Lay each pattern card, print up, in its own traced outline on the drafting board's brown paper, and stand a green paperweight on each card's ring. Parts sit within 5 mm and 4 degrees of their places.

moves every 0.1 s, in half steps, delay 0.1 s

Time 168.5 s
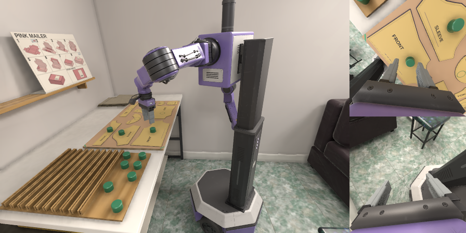C524 R641707522542575448439481423094e597584553 L457596453500600501438499578048e486515381

L458462355497522499500
L456482349499522498500
L455494348497522499500
L455498346500522500500
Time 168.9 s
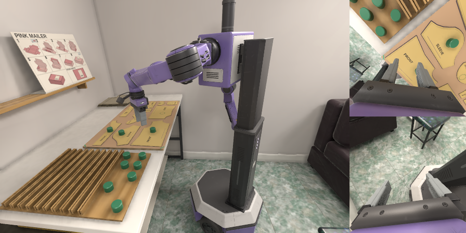C524 R641707522542575449439481423094e597584553 L450590432500600500447500585048e504515372

L456498345498522501500
L456498345500522500500
L456500345498522501500
L455500348498524501500
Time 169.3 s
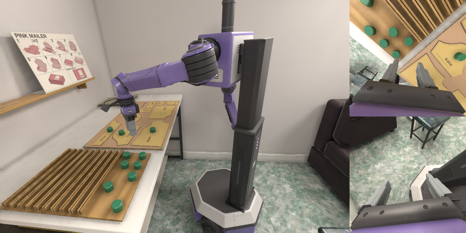C524 R640707522542575449439481423094e597584553 L443589409500600500457500590048e515516370

L455502348498524501500
L456504349498522501500
L458510353500522500500
L460522359498520501500
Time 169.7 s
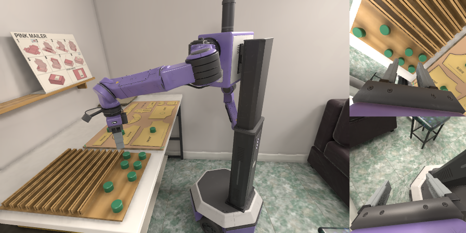C524 R640707522542575448439481423094e597584553 L437590386500600500468500595048e517518370

L463540372498520501500
L467560388498516501500
L474578414498514501500e461532511
L481588438e464534512
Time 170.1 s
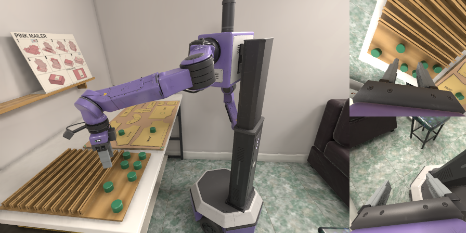C524 R641707522542575449439481423094e597584553 L431596367501600501478499597048e513521371

L488580464
L492566481
L495540493
hold
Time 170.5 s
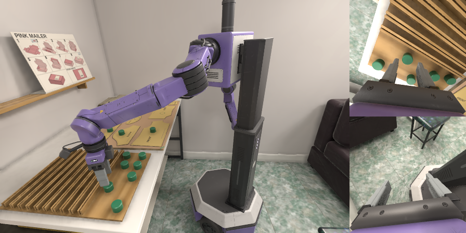C524 R640707522542575449439481423094e597584553 L429608361501600500480500598048e508525372

hold
L500502500
hold
hold
L499520503
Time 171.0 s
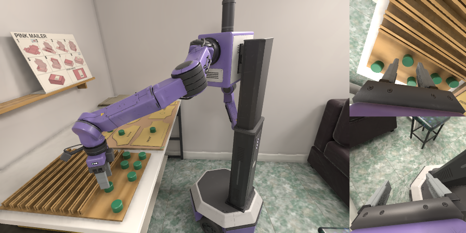C524 R640707522542575449439481423094e597584553 L429609360500600500480500598048e507526373

L499536503
L499548503
L500548500
L500534500
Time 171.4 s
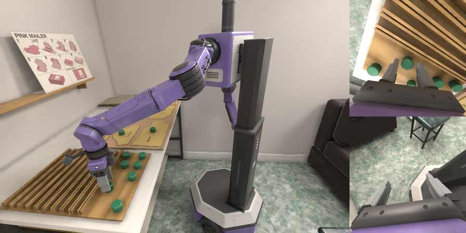C524 R640707522542575448439481423094e597584553 L429614361500600500480500598048e505527373

hold
L500506500
L500502500500502500460
L500500500500502500460
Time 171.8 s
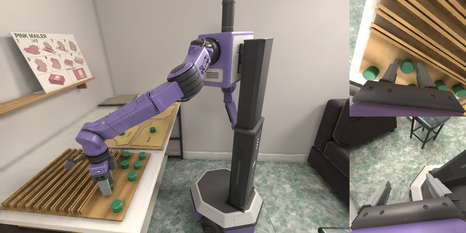C524 R640707522542575449439481423094e597584553 L429618361500600500481500598048e504528374

L500500500500500500461
hold
L500496500
L500480500
L500460504
L500438522e522490491
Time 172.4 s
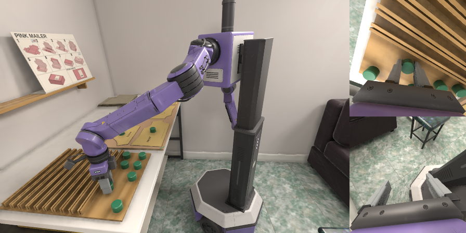C524 R640707522542575449439481423094e597584553 L429617361500600500481500598033e504528374

L501428545e526484489
L500436580
L498452611
L497472637
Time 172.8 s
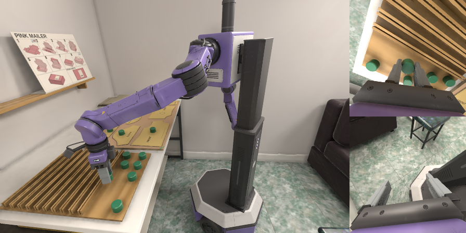C524 R641707522542575449439481423094e596584553 L429608366500600500481500598033e508525372

L496486650
L498494659
L498498660
L498500660
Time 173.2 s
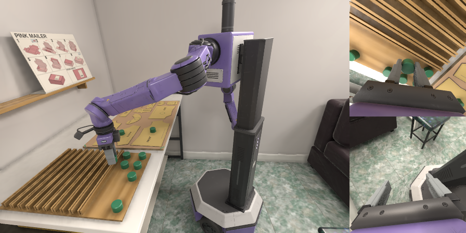C524 R640707522542575449439481423094e596584553 L428605387500600499481501598033e506522372

L498500660
L498500660
L498498659
L499498658
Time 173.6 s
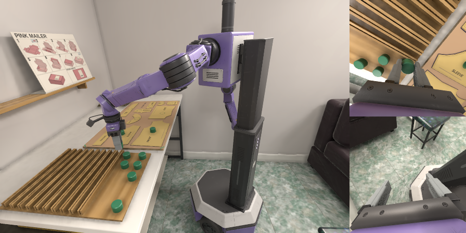C524 R640707522542575449439481423094e596584553 L428605411500600499481501598033e497520375

L499498658
L499498658
L498498659
L498498659
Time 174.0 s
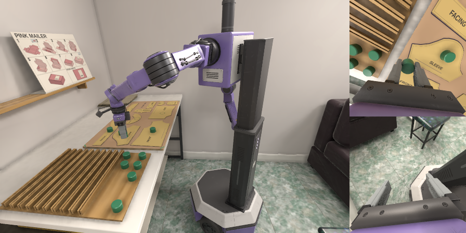C524 R640707522542575449439481423094e596584553 L427605435500600499481501598033e484518382

L498498659
L498498659
L498498659
L498498659
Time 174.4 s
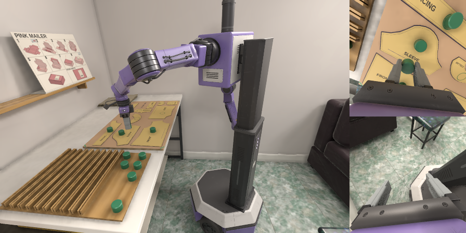C524 R640707522542575449439481423094e596584553 L427605458501600499481501598033e470516395

L499498658
L499498658
L499500656
L498504650
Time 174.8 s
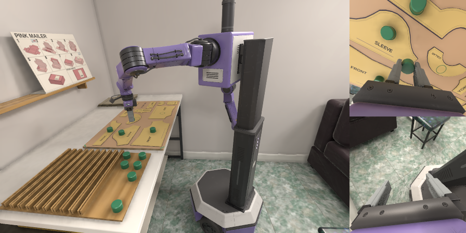C524 R640707522542575449439481423094e596584553 L426605482501600499481501598033e458513414

L497512642
L498530622
L499544598
L498550565
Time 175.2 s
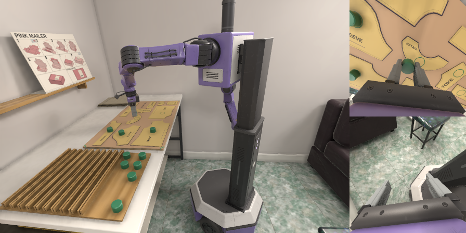C524 R640707522542575448439481423094e596584553 L426607504501600499481501598033e453514435

L497548536
L499534513
Le502514504
L499506498
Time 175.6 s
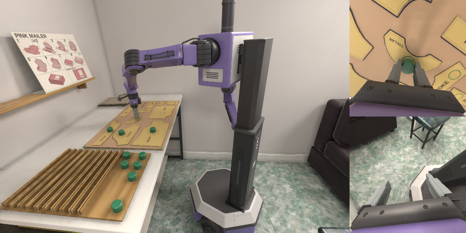C524 R640707522542575448439481423094e596584553 L426614513501600499481501598033e453518445

hold
hold
hold
L500504500
L500508500501500502515
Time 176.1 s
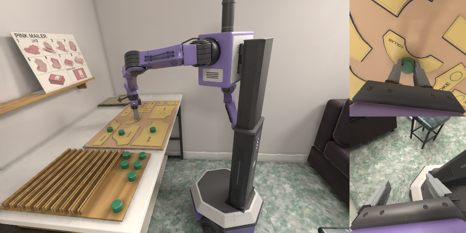C524 R640707522542575448439481423094e597584553 L426615512500600500481500598033e453519445

L500508500
hold
hold
hold
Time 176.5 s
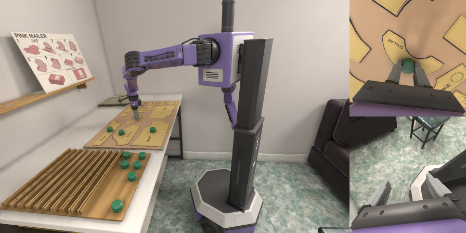C524 R640707522542575448439481423094e597584553 L426616512500600500481500598033e453519445

hold
L500496500
L499480498
L500456496
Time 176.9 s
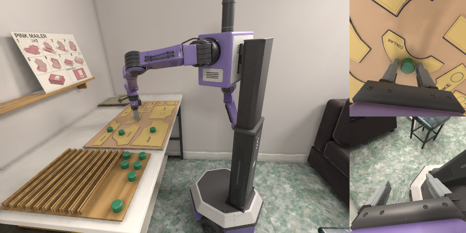C524 R640707522542575448439481423094e597584553 L426616512499600500481500598048e453519445

L502422484
L503396471499496498500e500452442
L507384443499492498500
L510388418499488498500
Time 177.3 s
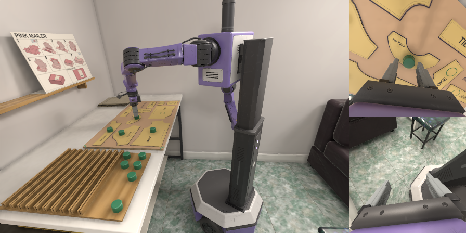C524 R640707522542575448439481423094e597584553 L426607511499600500480500598048e453514440

L511410390500486500500
L514434369499484498500
L517462355499482498500
L516480349499480498500
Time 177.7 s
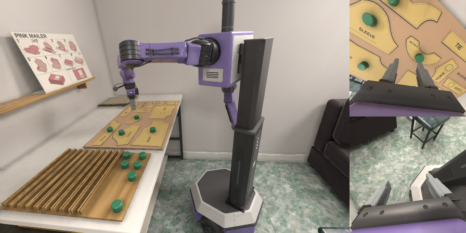C524 R641707522542575448439481423094e597584552 L427592497499600501474499597048e455508423

L517492346499480498500
L519498345499480498500
L518502344497480499500
L518502344497478499500
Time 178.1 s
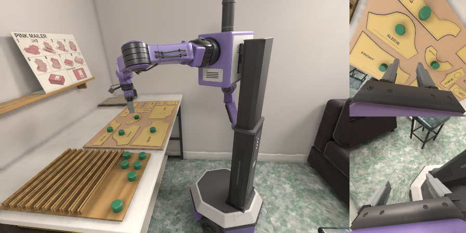C524 R640707522542575448439481423094e597584552 L429589474499600501464499593048e465510401

L518502344497478499500
L518502344499478498500e617554410
L518502344499480498500
L518502342497480499500
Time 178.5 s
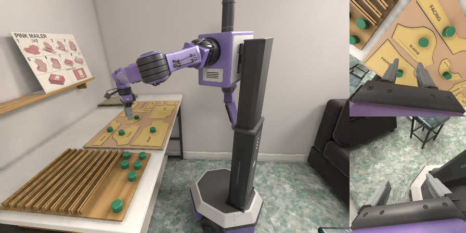C524 R640707522542575449439481423094e597584552 L432589451499600501454499589048e482519384

L517502340497480499500
L517502340497480499500
L517502340497480499500
L517502340497478499500
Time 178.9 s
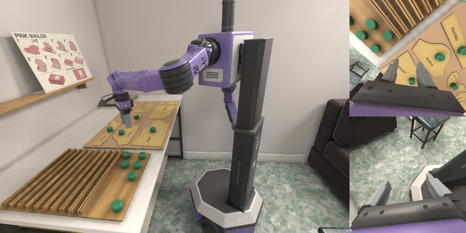C524 R640707522542575449439481423094e597584553 L434589427500600501445499584048e500525375

L518500342497478499500
L518500342497478499500e584524490
L518500342500480500500e573522494
L518500342500480500500e564522498
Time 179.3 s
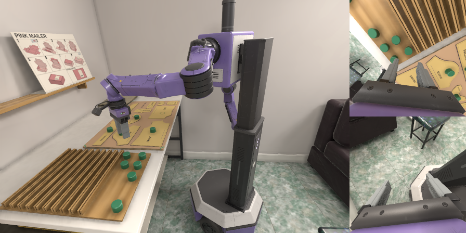C524 R640707522542575449439481423094e597584553 L437589404500600500437500577048e514528372

L518502344500480500500
L518500344498480501500
L517502344497480499500
L517504346497480499500e514510503
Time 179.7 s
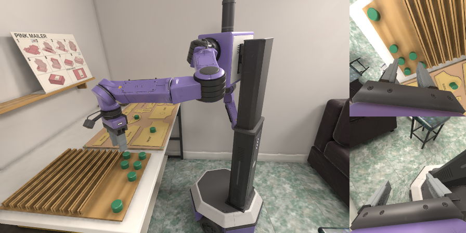C524 R641707522542575449439481423094e596584553 L439590380500600501429499570048e523531371

L515512351497480499500
L516524358498480501500
L515544371498482501500
L512562387498484501500
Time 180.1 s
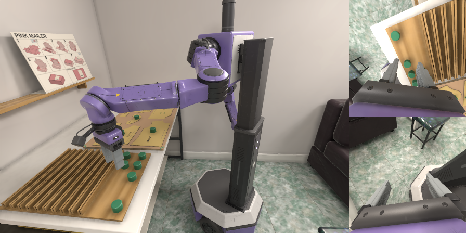C524 R640707522542575448439481423094e597584553 L441591357500600500422500562048e524532372

L508578415e474532511
L506586439498492501500e475536512
L503580464e479534513
L501564482e485526510
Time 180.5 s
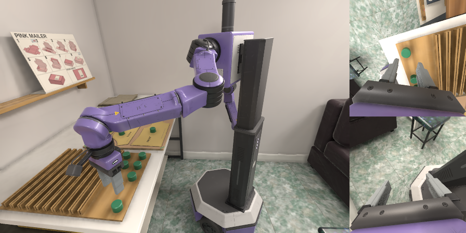C524 R641707522542575449439481423094e597584553 L443601342500600501418500557048e520536373

L500540494
hold
hold
hold
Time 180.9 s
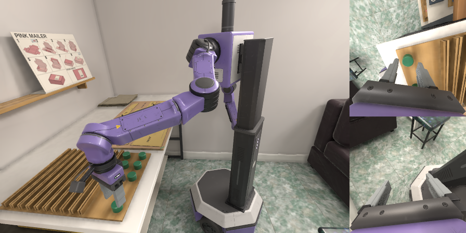C524 R640707522542575449439481423094e597584553 L443609340500600500417500556048e518539374

hold
L499518503
L499536503
L499548503
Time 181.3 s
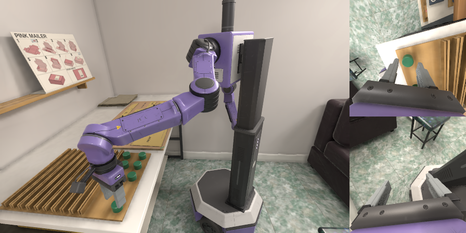C524 R641707522542575448439481423094e597584553 L443611340500600500417500556048e518540374

L499548503
L501534502
hold
L500506500
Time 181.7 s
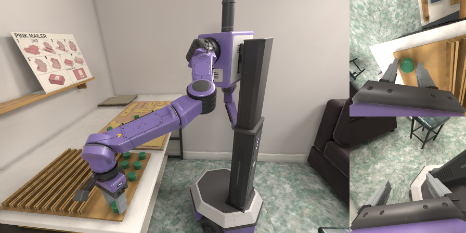C524 R640707522542575449439481423094e597584553 L443617341500600500417500556048e517541375

L500502500500500500460
L500500500500500500460
L500500500500500500467
hold
L500498500
L500480500e506500498
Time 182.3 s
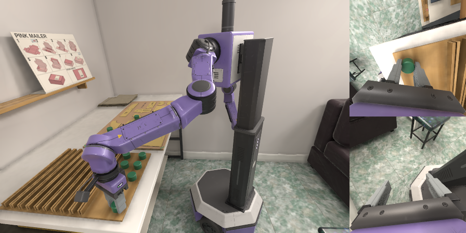C524 R640707522542575449439481423094e597584553 L443618340500600500417500556033e517542375

L500460504e513492495
L502438521e526482489
L507428545e540476488
L513436581e552478490
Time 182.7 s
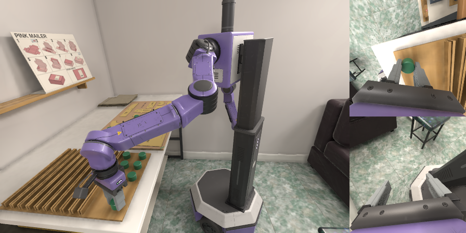C524 R640707522542575449439481423094e596584553 L443614341500600500417500556033e518541375

L518452614e555466486
L520472639e547448483
L521486653e535428479
L524496661e518420480
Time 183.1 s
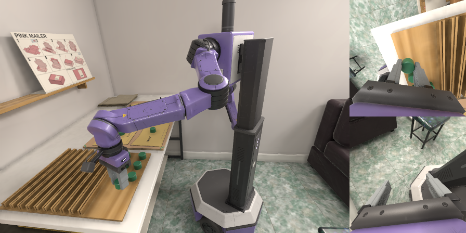C524 R641707522542575449439481423094e597584553 L445605355499600499417500556033e526536373

L525500663e505432485
L528502664e496452491
L528502664e491472495
L527500662
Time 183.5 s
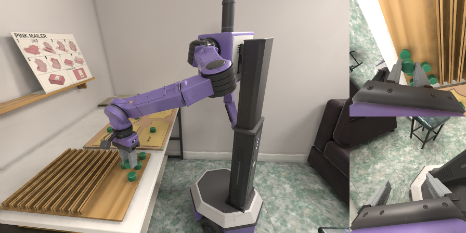C524 R640707522542575449439481423094e597584553 L448605378500600499417500556033e528526370

L525498663
L524498661
L522500661e438494501
L524500661e426496504
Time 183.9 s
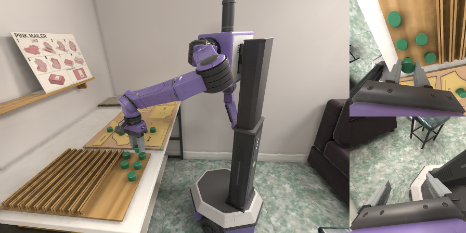C524 R640707522542575449439481423094e597584553 L452605403500600499417500556033e524523370

L524500661e409498511
L524498661e394498520
L523498659
L523498659
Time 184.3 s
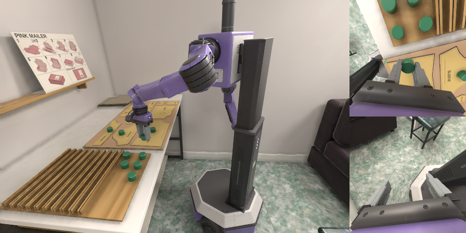C524 R641707522542575449439481423094e597584553 L455605427500600499417500556033e511522371

L523498659
L523498659
L523498659
L523498659
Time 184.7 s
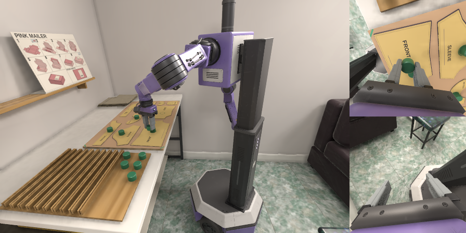C524 R640707522542575449439481423094e597584553 L459605451500600499417500556033e489520379

L523498659
L523498659
L523498659
L522498660
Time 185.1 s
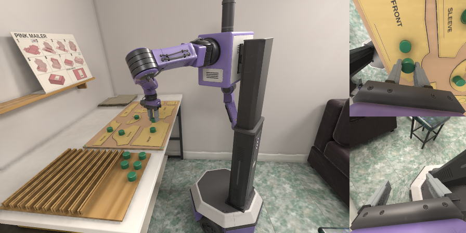C524 R640707522542575449439481423094e597584553 L462605475500600499417500556033e467515399

L522498660
L522498661
L524498661
L524504654e485502655
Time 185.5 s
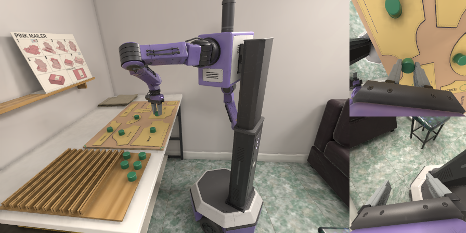C524 R640707522542575449439481423094e597584553 L465605498500600499417501556033e455510426

L522512644e498514643
L518528624e505528623
L513542601e511536601
L508550568
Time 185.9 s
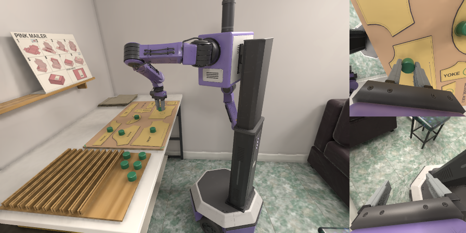C524 R640707522542575449439481423094e596584553 L469607520500600499417501556033e453511449

L503548540
L500532517
L498518505
hold
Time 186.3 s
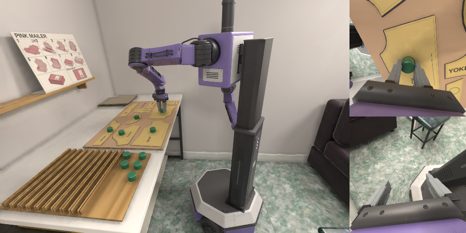C524 R640707522542575448439481423094e596584553 L470614529500600499417501556033e455516458

hold
hold
hold
L501504502
L502508504500500500515
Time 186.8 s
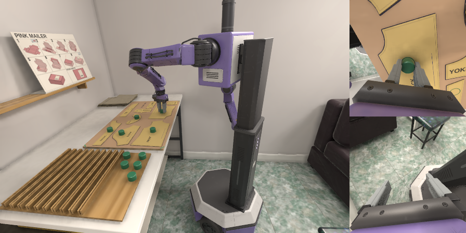C524 R640707522542575448439481423094e596584553 L470615529500600500417500556033e455517459

hold
hold
hold
L500498500
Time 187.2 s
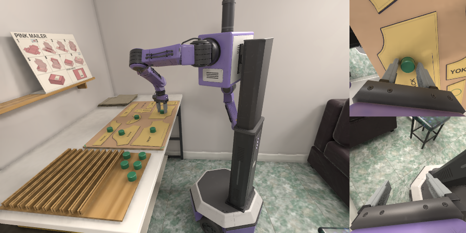C524 R641707522542575448439481423094e596584553 L470616529500600500417500556048e455517460

L500484500
L500468500
L500448500
L500436500e495468483
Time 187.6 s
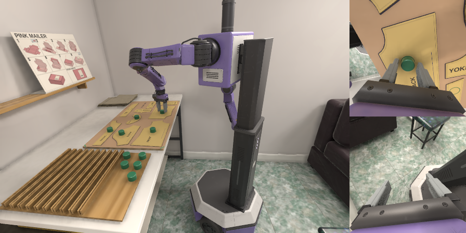C524 R640707522542575448439481423094e596584553 L470614529500600500417500556048e455516459

L502440499
L500452500
L502472499
L500484500
